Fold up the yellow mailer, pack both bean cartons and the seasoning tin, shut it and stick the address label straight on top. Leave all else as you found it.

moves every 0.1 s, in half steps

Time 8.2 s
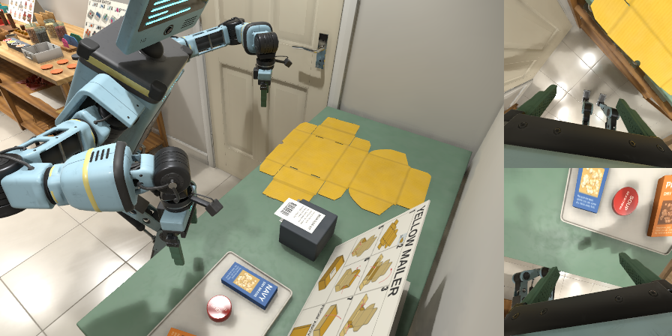C539 R464650374500600500491500400110e387596363 L514646546501600499491500400110e483602615

hold
R500494500e497490501 L500494500e501508498
R500482500e499470504 L500482500e504514495
R500468500e499454504 L500466500e505512493
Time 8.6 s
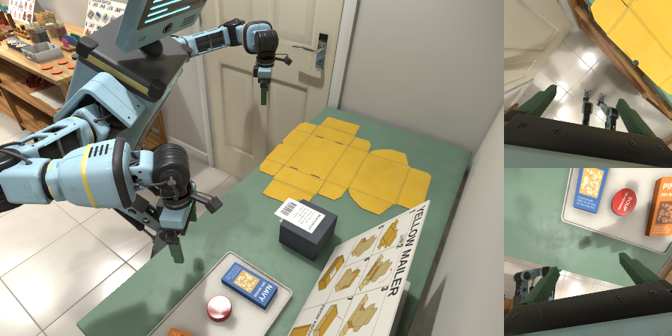C539 R464647374500600500491500400110e387593363 L514643546501600499491500400110e483604615

R500454500e497448503 L500452500501500498500e504502489
R500450500501500498500e497448503 L501450498e502492488
R500454500e497452501 L501454498e502486490
R500456500e500454500 L500456500e499482491
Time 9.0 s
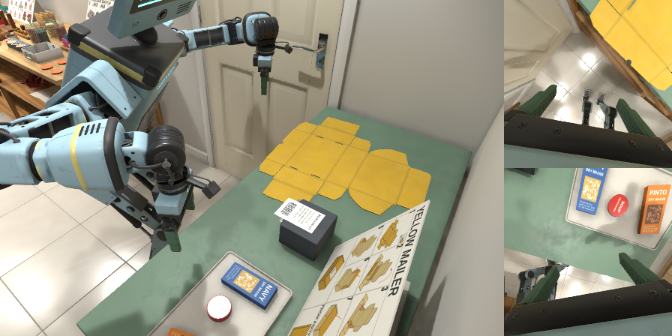C539 R464637374501600501491501400110e387582364 L514632545502600500491500400110e484602612

R500454500e500454500 L500456500e498478493
R502458501e500458500 L500458500e497478492
R500460500e501460498 L500460500e497482490
R500466500e501460498 L500466500e495484490
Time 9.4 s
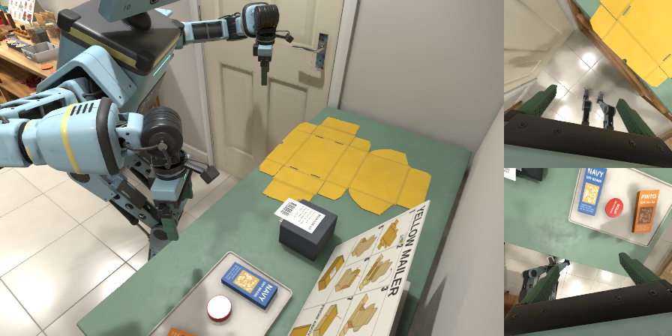C539 R464627374501600501491501400110e387572364 L514623546501600500491500400110e483598610

R500476500499500502500e503464499 L501478498e495492492
R500492500e504480500 L500494500499500502500e497508490
Re502494501 Le500514494
hold
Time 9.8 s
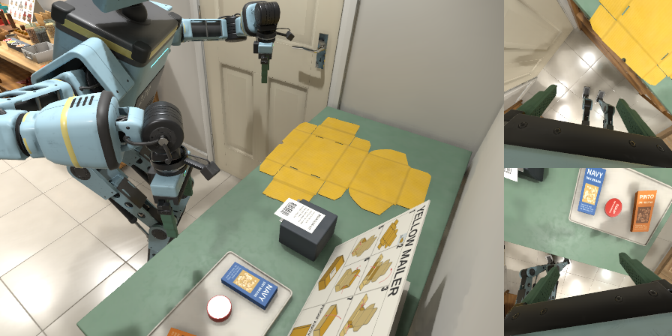C539 R464626374500600501491501400110e387568364 L514621546500600499491499400110e483598609

hold
hold
B501500499
B509503491
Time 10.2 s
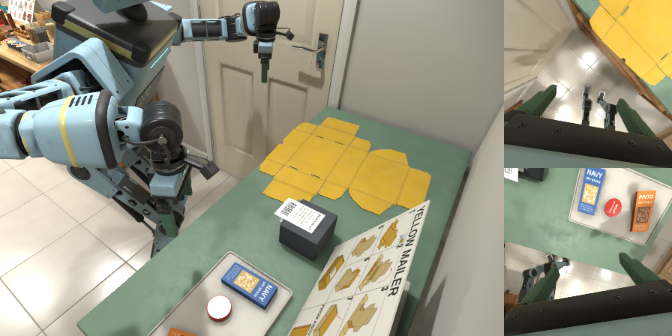C539 R463625374501600500491500400110e387568364 L514621545501600499491499400110e483598609

B523508478
L506504500 B537513464
R510502502 B547516455
B549517453
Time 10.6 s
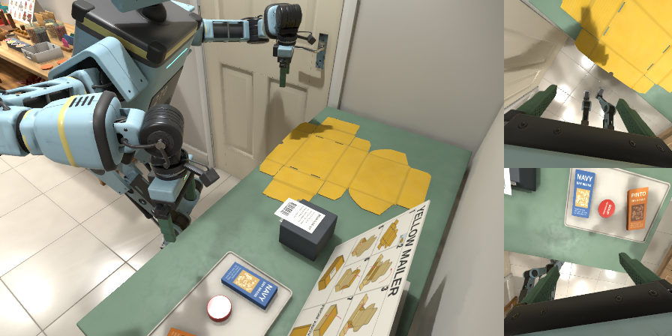C539 R466625370501600500480500402110e388567368 L535621535500600499480499402110e506598602

B544515457
B533511468
B517505483
hold
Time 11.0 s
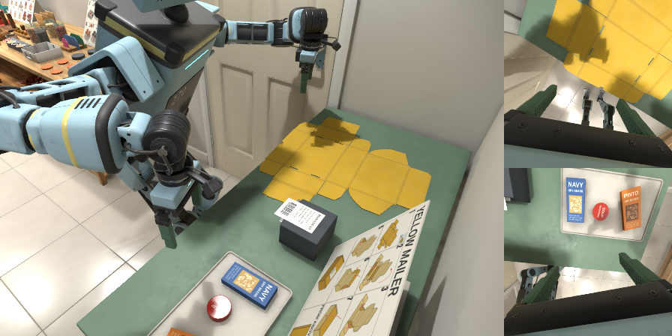C539 R467626367500600500472500404110e389568371 L550622525500600499472499404110e531598593

hold
hold
hold
hold
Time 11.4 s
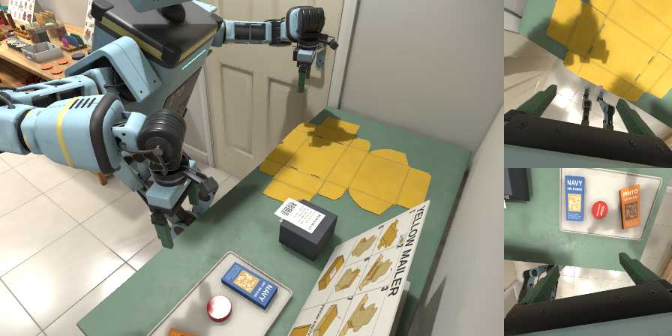C539 R466626367500600500472500404110e389568371 L548621525500600499472499404110e530598593

hold
hold
hold
R503502499
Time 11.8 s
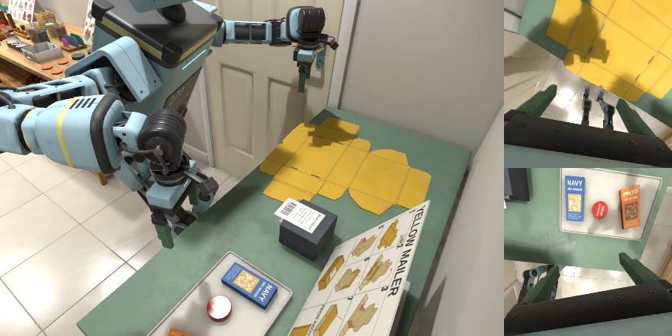C539 R466625367501600500472500404110e389568371 L548621525500600499472499404110e530598593

R507504498499498497500
R511506498498496493500
R518510498499494491500
R525514497498492489500
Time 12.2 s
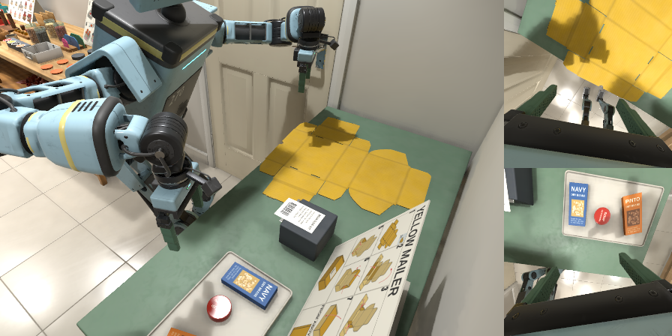C539 R469627367506600500475501403110e389569371 L549621525500600499472499404110e530598593

R532518495497490486500
R539520493496486481500e502524494
R545520496495484479500e503532493
R553520497494482476500
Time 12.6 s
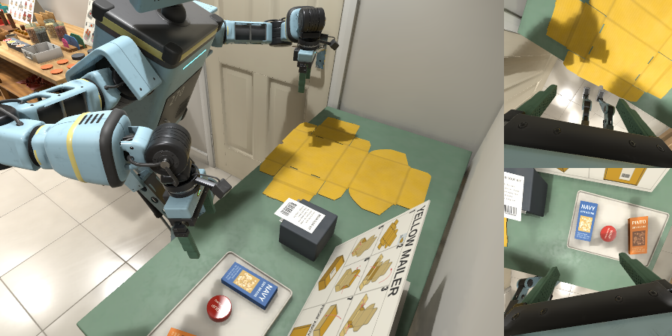C539 R478631366520598498486501401110e390574370 L549621525500600499472499404110e530598593

R560520499493480474500
R565520503492476471500
R570518507489474468500e511532494
R579514513485470466500e516540491
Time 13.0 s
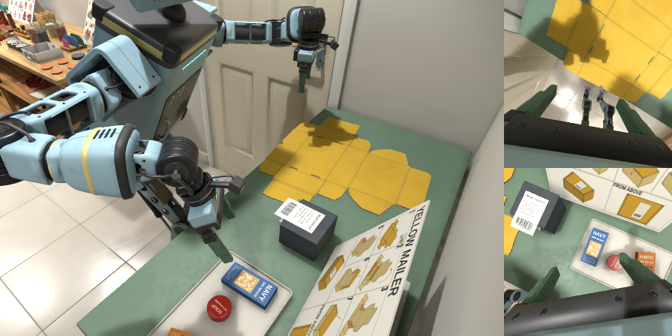C539 R493636367541591497504494400110e393580368 L549621525500600499472499404110e530598593

R585508519484468464500e523540490
R588504527483466461500
R593498538482462459500
R593488548480460456500
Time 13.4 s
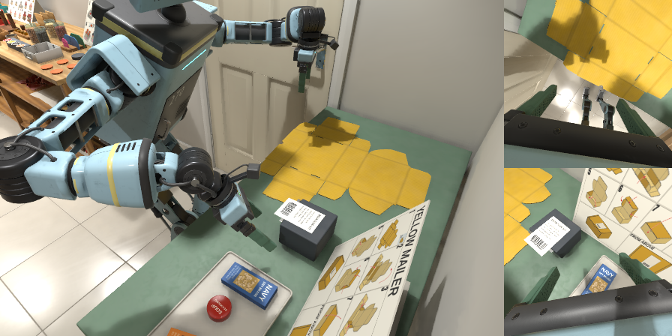C539 R513636373566575500526477406110e398589366 L549621525500600499472499404110e530598593

R593480559477458453500e534532494
R591470569472456449500
R593450576466452444500
R587440576458452441500e548530499
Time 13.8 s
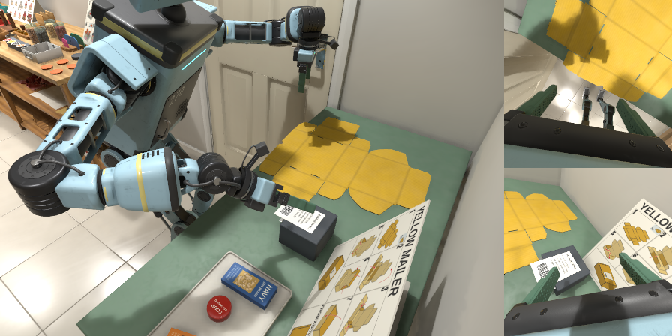C539 R532628388588546513540444427110e407597366 L549621525500600499472499404110e530598593

R579426567447454437500e549520500
R566420562439458436500e547516501
R552424560435462439500
R540428569435462441500
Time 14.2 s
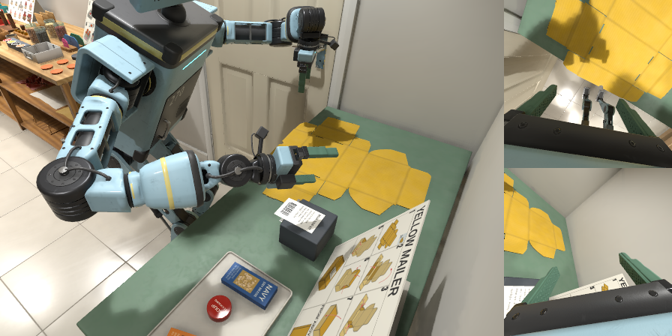C539 R546611402595512529520406474110e418601366 L549621525500600499472499404110e530598593

R530434578433462440500
R520442589433462440500
R508456597431460439500
R497468604431458439500
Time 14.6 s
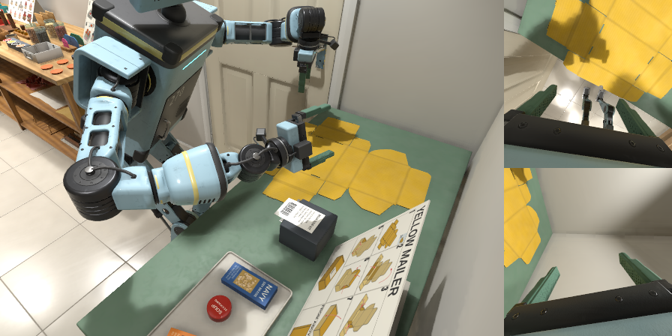C539 R549599422583492555475406525110e429602367 L549621525500600499472499404110e530598593

R486484604432458442500
R478500603432456442500e551502513
R473514599432454442500
R470530589431454444500
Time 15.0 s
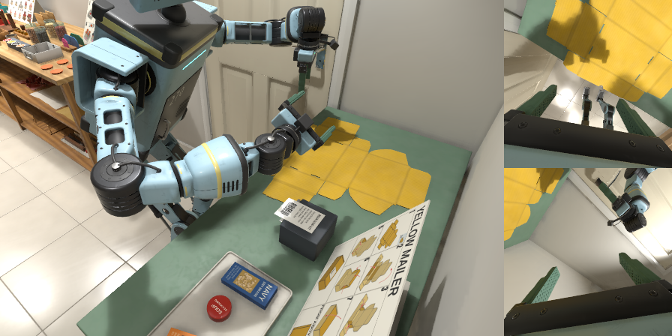C539 R544600444556497582428449547110e440602370 L549621525500600499472499404110e530598593

R466540577433454446500
R464554566433452451500
R466562551436452454500
R469568535437452457500
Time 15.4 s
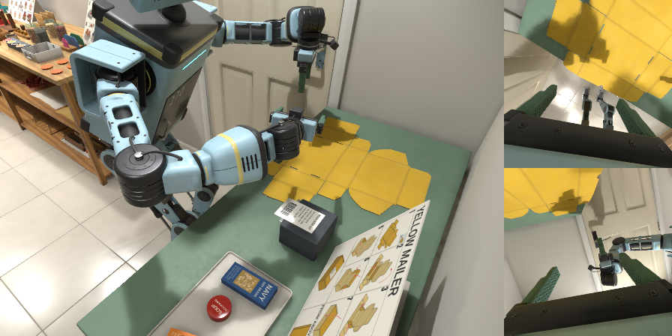C539 R536613458528525593404502529110e450599373 L549621525500600499472499404110e530598593

R474570518438450459500
R480570503439452464500
R485566490441454469500
R489560479444456472500
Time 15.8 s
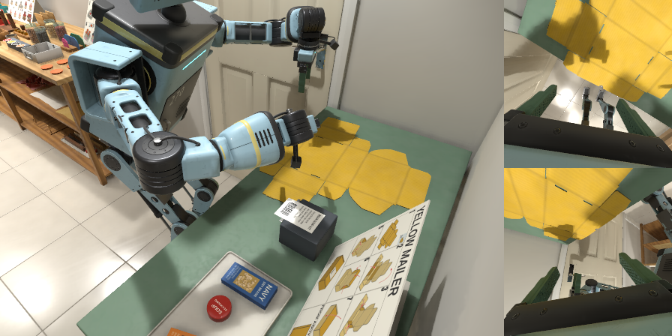C539 R532627457509560579406532486110e458594377 L549621525500600499472499404110e530598593

R495556468445456475500
R498548461446460479500
R503540454449462483500
R508530452452466486500
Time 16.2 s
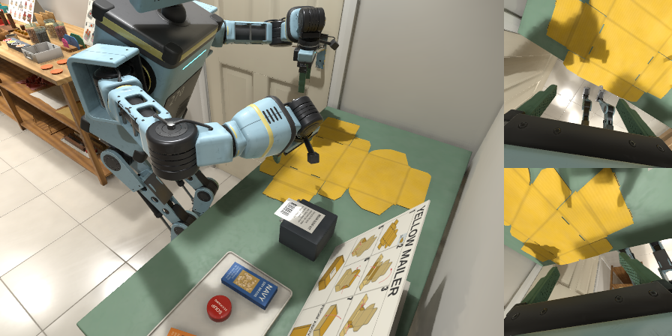C539 R533637448500586552422532447110e465588381 L549621525500600499472499404110e530598593

R510522450455470489500
R510514450459472491500e518484515
R511510453462476492500e518490515
R513504456466478493500
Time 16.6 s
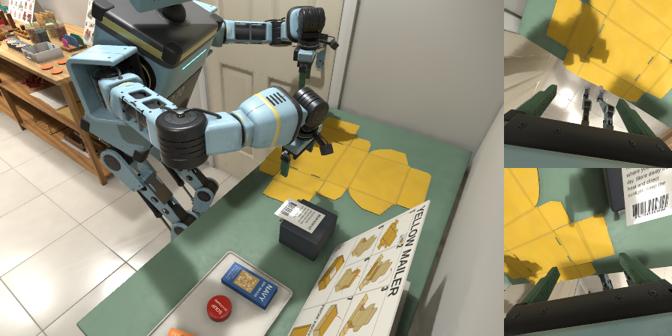C539 R535640438499597524437518425110e469585385 L549621525500600499472499404110e530598593

R511500461470482495500
R509498465474486496500
R509496471479488498500
R507496477483490500500
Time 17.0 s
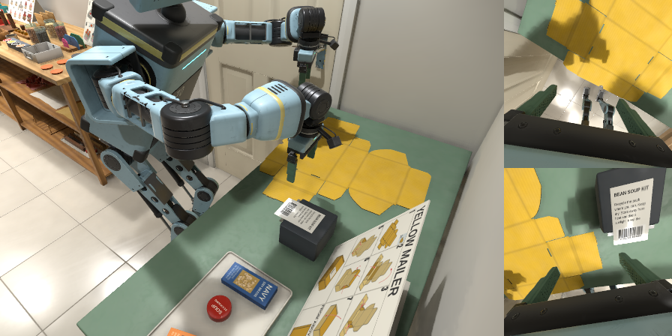C539 R537640431500600506446504416110e471581387 L549621525500600499472499404110e530598593

R506496483487494499500
R504496489492496499500
hold
hold
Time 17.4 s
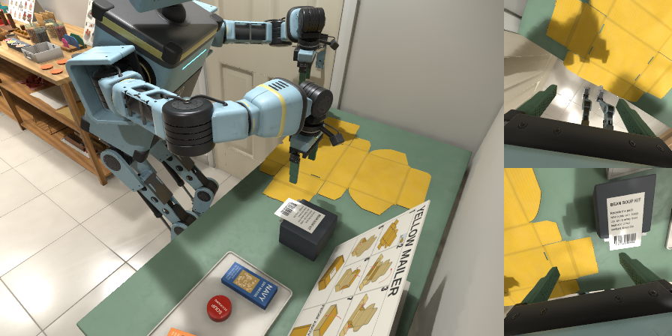C539 R538639429500600501448500415110e472580388 L549621525500600499472499404110e530598593

R500500500498500499500
hold
R500500500500500500500
hold
L503502497
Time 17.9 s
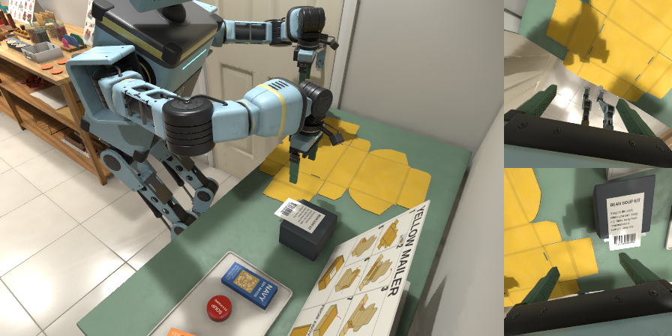C539 R538639429500600500448500415110e472580388 L549621525500600499472499404110e530598593

L507504494497502497500
L511506489496504494500
L516508485495506492500
L520512480495508490500e501498498
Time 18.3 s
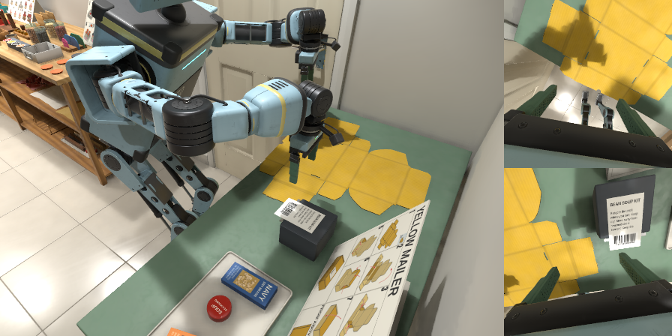C539 R538639429500600500448500415110e472580388 L552623523505600496468498405110e530599593

Re500508500 L526514476494510487500e501498496
L532514472491512484500e501498498
L537516469490516481500e501500498
L543514467491518477500e501502496
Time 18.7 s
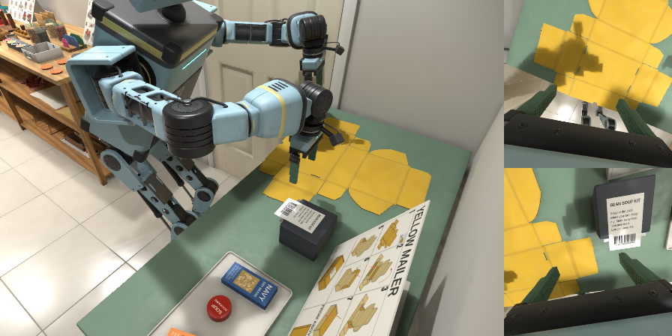C539 R538639429500600500448500415110e472581388 L559626516517598489458497409110e530599592

L546514464491520473500e502502494
L549512461492524469500e501500498
L554510459493526467500e500502494
L558506454493530463500e500504494
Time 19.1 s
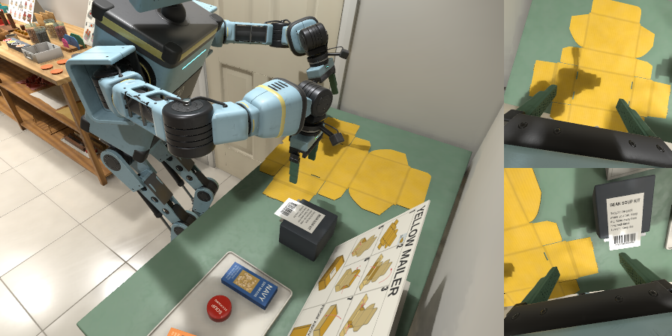C539 R538639429500600500448500415110e472581388 L570628508536591480443504418110e531599590

L557504451494534459500e501508492
L557498451496536455500e501510492
L556494449497538452500e501508492
L551488445500540449500e500506494
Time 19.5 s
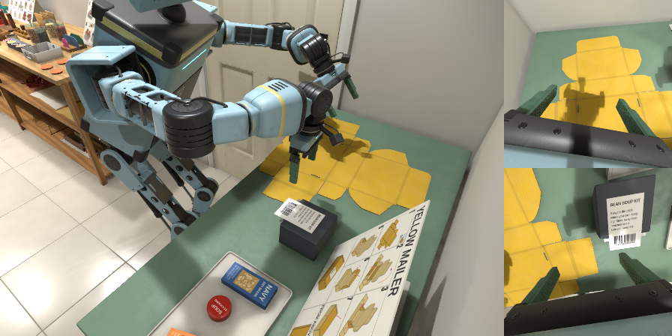C539 R538639429500600500448500415110e472581388 L583628497557575465427526436110e531600589

L546482442501542447500
L538480440504546444500
L528478438508548439500
L518476436510550435500
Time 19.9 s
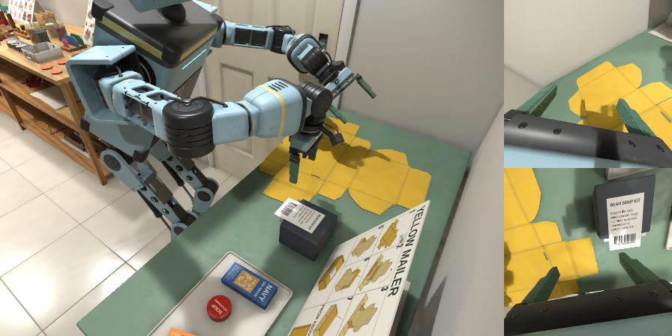C539 R538639429500600500448500415110e472581388 L590623484569549447429561464110e531602587

L503476437513552432500
L488478436516554431500
L476480435520554426500
L466480442522554421500
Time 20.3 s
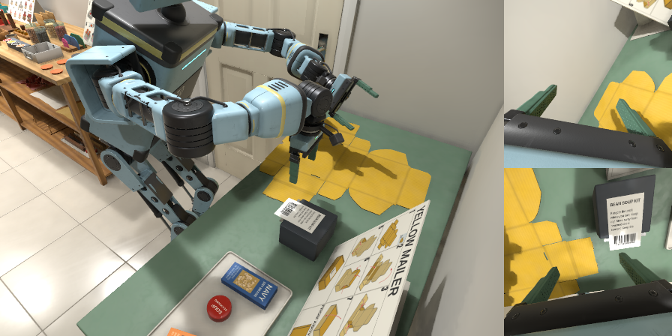C539 R538639429500600500448500415110e472581388 L587618470562522425464593498110e531605585

L464474454525554413500e498516499
L471462470528550404500e496514505
L479454488528540399500
L489444502526532399500
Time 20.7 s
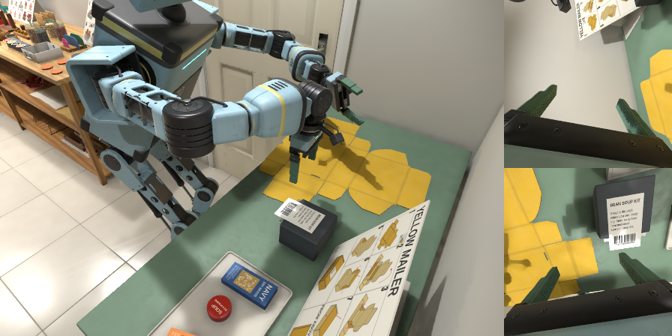C539 R538639429500600500448500415110e472581388 L582610464542502409539590520110e530606585

L495450513525526400500
L503452520525520400500
L505460527528516399500
L504470529527514401500e495500518
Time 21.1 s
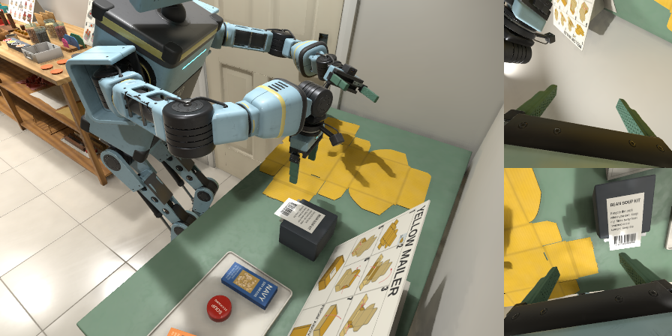C539 R538639429500600500448500415110e472581388 L582600469528496404591533525110e530606589

L500482528531516403500e497496514
L497498525534518406500e498494510
L492514521538522407500
L484534513542528411500
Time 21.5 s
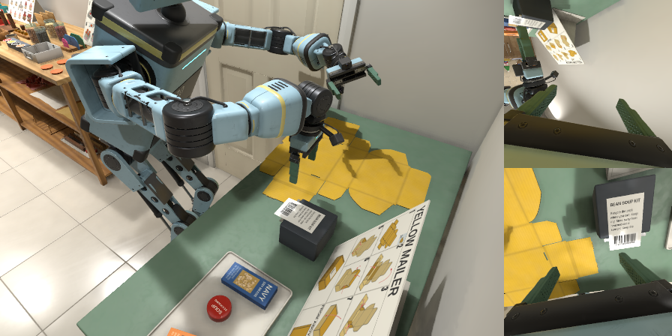C539 R538639429500600500448500415110e472581388 L581601474514508401591460510110e529605591

L474554507547534417500
L466572506551542423500
L465582508552548430500
L466588515553548439500
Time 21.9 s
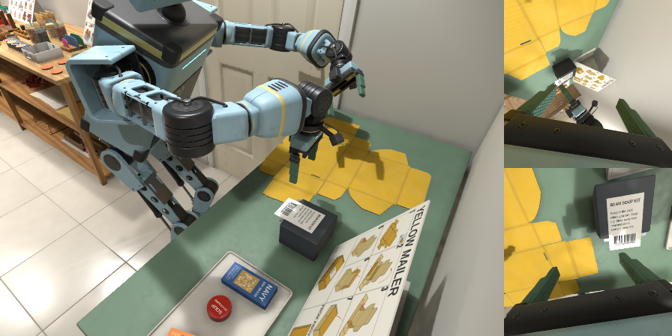C539 R538639429500600500448500415110e472581388 L574617476497542410551423462110e531601589

L471584525554548448500
L479576537552548453500
L487568544550546459500
L495560552548544465500
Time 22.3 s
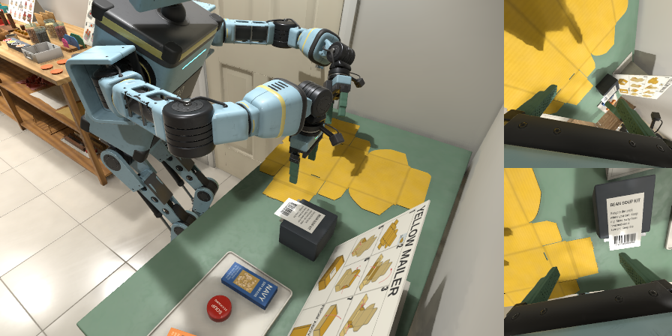C539 R538639429500600500448500415110e472581388 L570633484490576435505435424110e532596584

L502550556546542468500
L508540559545538472500
L510530557543534478500
L511520556539530483500
